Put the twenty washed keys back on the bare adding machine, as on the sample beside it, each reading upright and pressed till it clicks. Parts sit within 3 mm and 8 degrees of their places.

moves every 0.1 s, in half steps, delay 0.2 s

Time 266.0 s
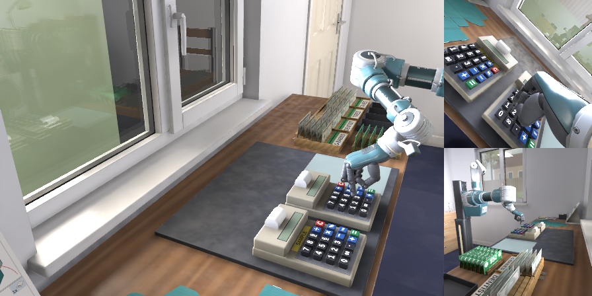C525 R585641475489599496401489508000t521544581i517548625m506544574r490541566l477539559e614577557

R504510504493428517500e573506583
R504514506491430517500e576510578
R504514506489434515500
R502516506489440511500
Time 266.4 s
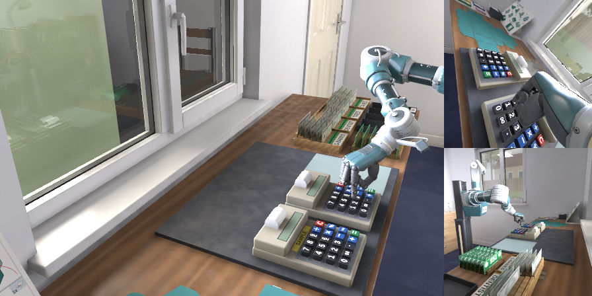C525 R585643476482597485411477460000t521544581i517548625m506544574r490541566l477539559e628578572

R500512504491450509500
R498512502492460505500
R500510500494474502500
R500508500496484502500
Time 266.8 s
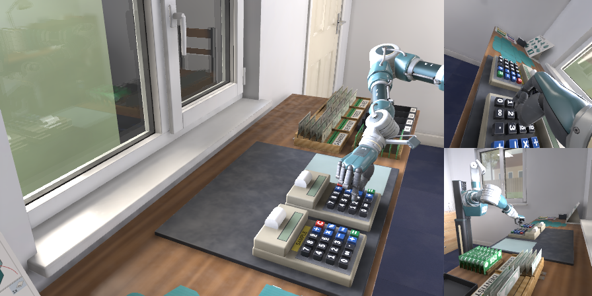C525 R586645477483595473431469435000t521544581i517548625m506544574r490541566l477539559e635578579

R502506500
hold
R502502498
hold
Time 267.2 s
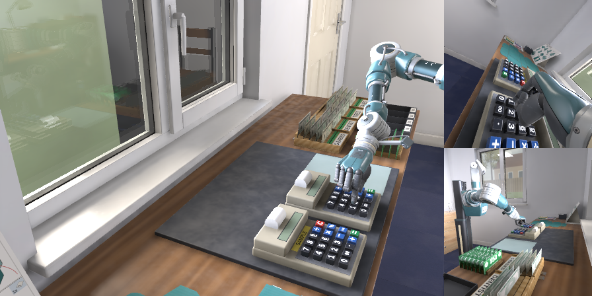C525 R586647477485594470438467428000t521544581i517548625m506544574r490541566l477539559e636576579

hold
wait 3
R502508498500498500500
R502518498
R502532498
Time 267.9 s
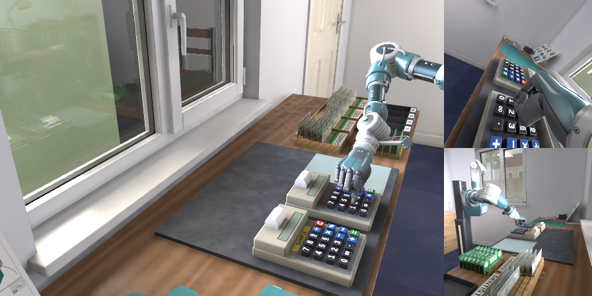C525 R586648477485594470439467428000t521544581i517548625m506544574r490541566l477539559e636577579

R502538498
R504534500
R502530500
R502508498
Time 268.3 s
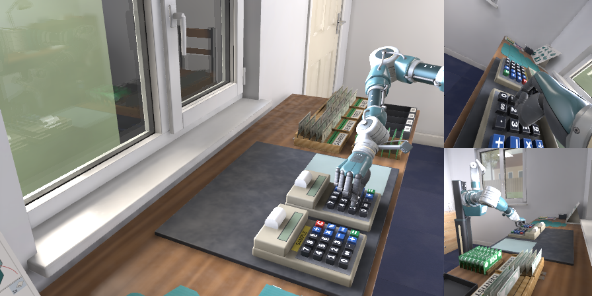C525 R585650477484593468440465428000t521544581i517548625m506544574r490541566l477539559e636581579

R498488500i500499500
R482482521
R468482547500500500500
R459492563
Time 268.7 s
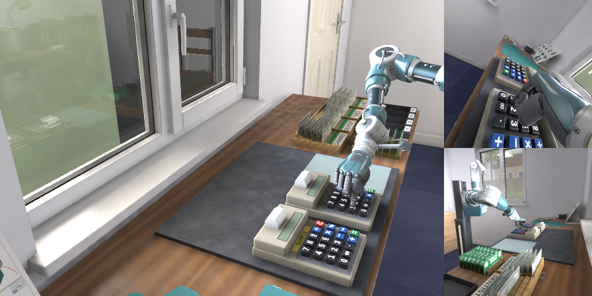C525 R585649478485594469439467428000t521544581i517548625m506544574r490541566l477539559e636579579

R460500559
R473506536
R491512513
R502526500
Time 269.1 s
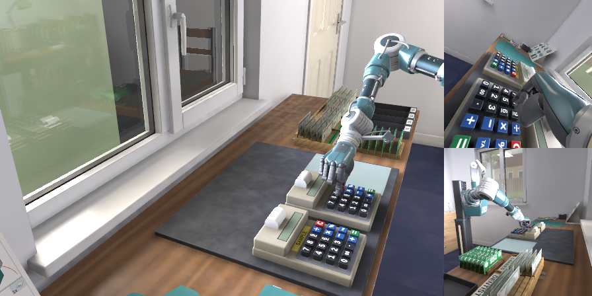C525 R577648490485594469439467429000t521544581i517547624m506544574r490541566l477539559e639570580

R504536498
R504534498
R502530498i500502501
R502508498i500502501
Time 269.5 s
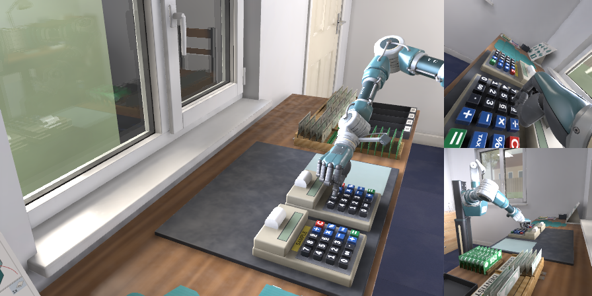C525 R576650490484593468439465429000t521544581i517547624m506544574r490541566l477539559e639572580

R506488498
R532482496
R564482493
R584492495i499500500
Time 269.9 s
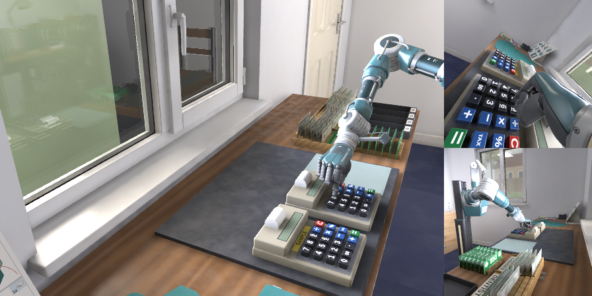C525 R577649490485594469439467428000t521544581i517548625m506544574r490541566l477539559e639571580

R578500496
R548508496
R518514497
R502528496
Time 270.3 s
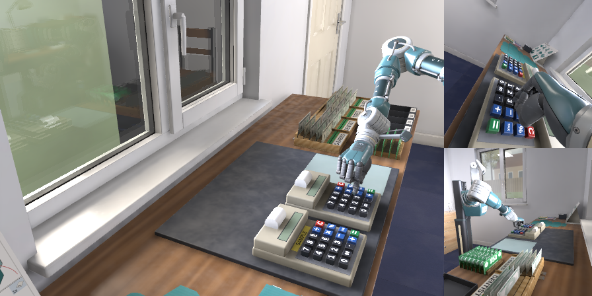C525 R592648490485594469439466428000t521544581i517548625m506544574r490541566l477539559e648573586

R500536496
R504534500
R504528500
R502508498e494486496
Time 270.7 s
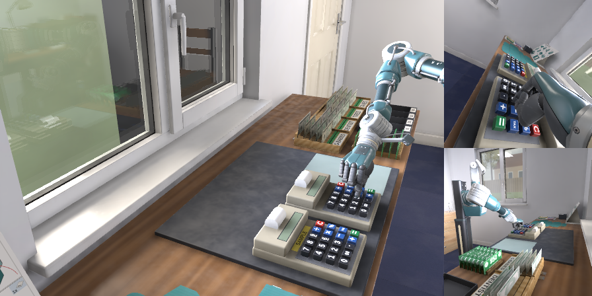C525 R592650490484593468439465428000t521544581i517548625m506544574r490541566l477539559e649578587

R502488502i500499500e498466494
R514484521
R527488540
R525498534
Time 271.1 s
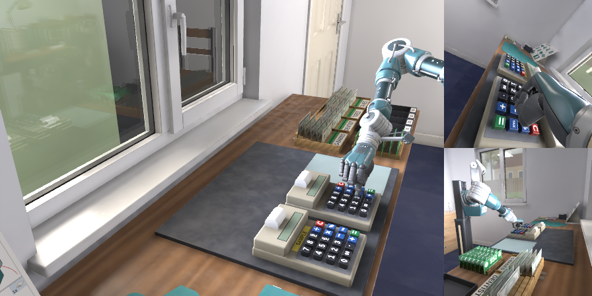C525 R593649491485594469439467428000t521544581i517548625m506544574r490541566l477539559e651573587

R509508513
R500526498
R500538496
R504532500
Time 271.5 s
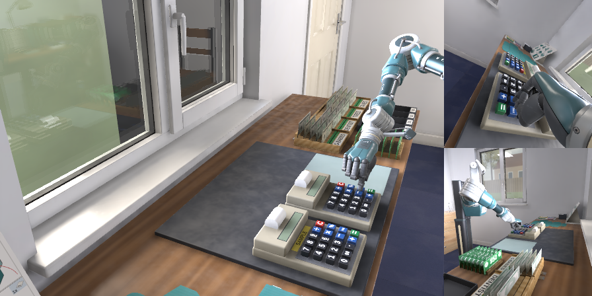C525 R596650496485594469439466428000t521544581i517548625m506544574r490541566l477539559e656572589

R504528500
R500508498
R496488500i500501500
R475482510
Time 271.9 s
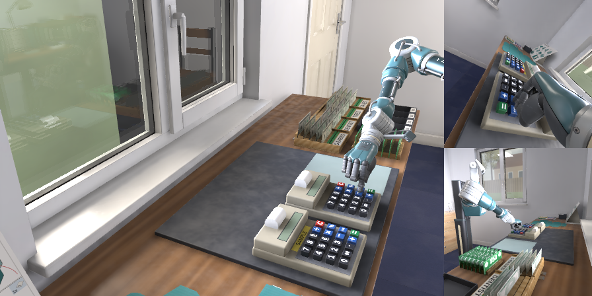C525 R596650496484593468439465429000t521544581i517548624m506544574r490541566l477539559e656575589

R454482524
R442494531
R444502530
R465506519
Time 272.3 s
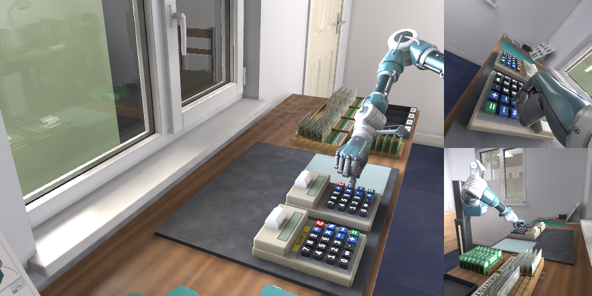C525 R588648500485594469439467428000t521544581i517548624m506544574r490541566l477539559e652566586

R487510507
R502526498
R502536498
R504534500i499503501
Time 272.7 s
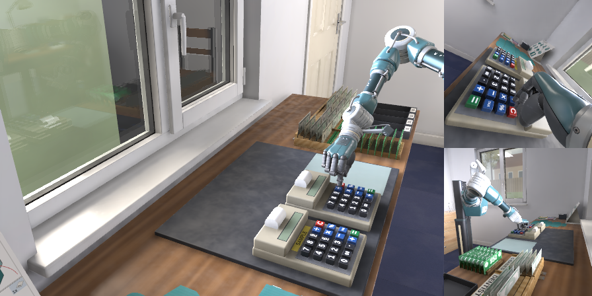C525 R583650503485594469439467428000t521544581i517548624m506544574r490541566l477539559e649565585

R504528500
R502510500
R500490498
R500484496
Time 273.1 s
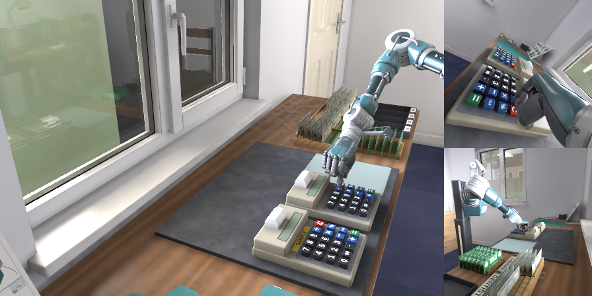C525 R583650503484594468439466429000t521544581i517550625m506544574r490541566l477539559e650567586

Ri501496499
Ri501496499
Ri500498499
hold
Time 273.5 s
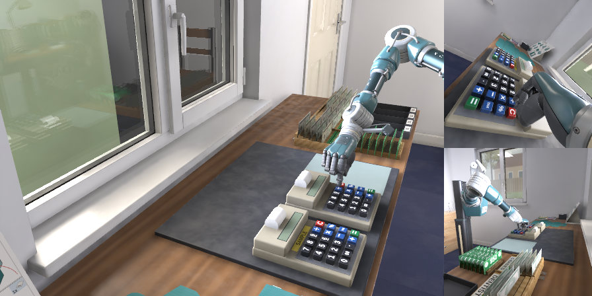C525 R583648503485594469439467428000t521544581i517549625m506544574r490541566l477539559e649564585

hold
hold
Re502506502
hold
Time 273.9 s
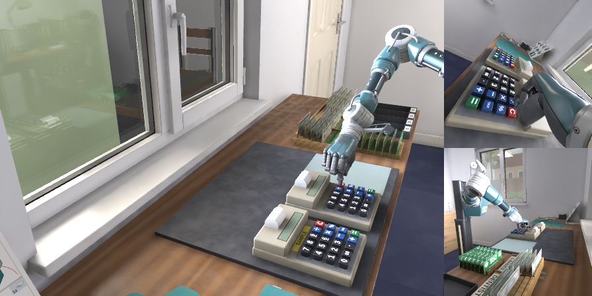C525 R583648503485594469439467428000t521544581i517548624m506544574r490541566l477539559e649564585

Re506512506
hold
Re506512506
hold
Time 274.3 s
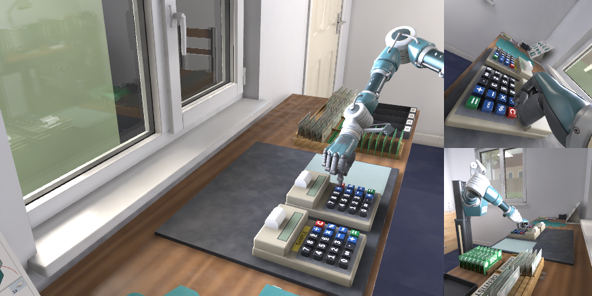C525 R583648503485594469439467428000t521544581i517548624m506544574r490541566l477539559e650566586

Re506514506
hold
hold
Re506512506
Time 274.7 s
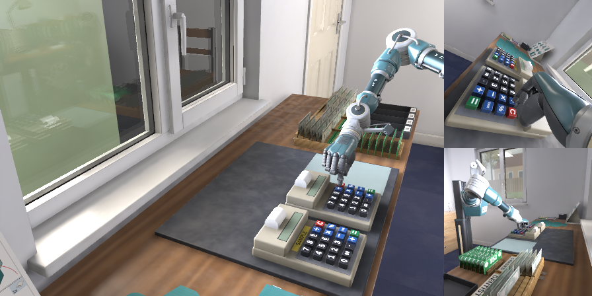C525 R583648503485594469439467428000t521544581i517548624m506544574r490541566l477539559e651567586

hold
Re511518509
R502498498
R502492498e513516507
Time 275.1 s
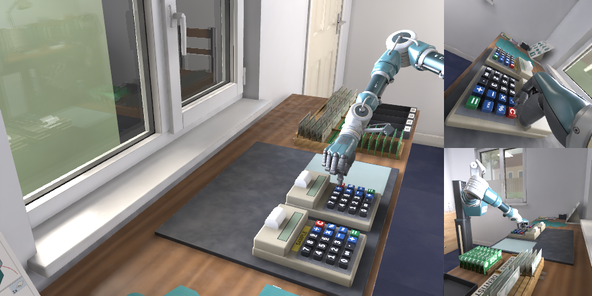C525 R583648503485594469439467428000t521544581i517548624m506544574r490541566l477539559e652569587

R502482496e510500503
R502466494508500495500e493452487
R502454494517498491500e482418473
R499438492527500488500e483402463
